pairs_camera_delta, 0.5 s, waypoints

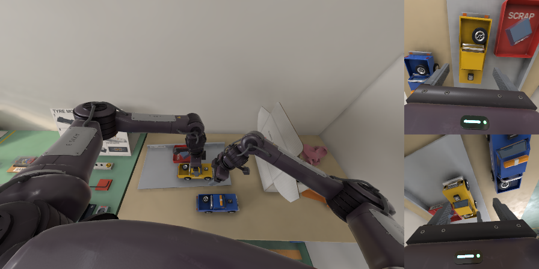R 53 186 650, -36 54 76, -22 75 -63, 93. L -27 158 702, 1 64 77, 0 -77 64, 98. Base. Camera 762, 0 -64 -77

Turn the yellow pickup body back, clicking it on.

R: position x=+0 y=+0 z=+0 | L: position x=-3 y=+48 z=+58 rotation rx=-0.6 ry=-0.4 rz=+0.2 grip=-4 | base forward=+0 left=+0 turn_left=+0.0
